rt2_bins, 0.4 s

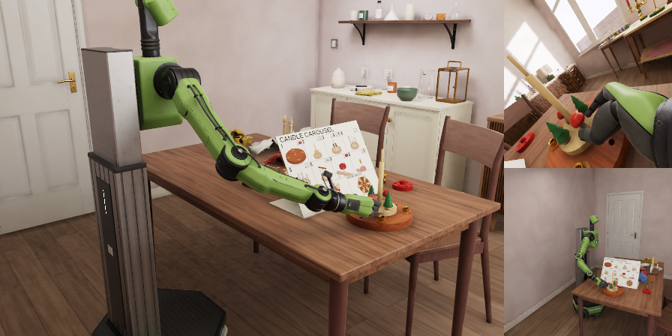R 509 -611 69, 87 32 -38, 34 -94 -1, 15, tips 15 26 124, 15 68 126, 6 43 74, -10 40 66. Base. Camera -698 -1597 672, 56 77 -30, 80 -60 -2

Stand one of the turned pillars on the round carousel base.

0 112 117 139 132 136 131 215 128 128 128 128 128 128 128 128 128 128 128 128 128 128 128
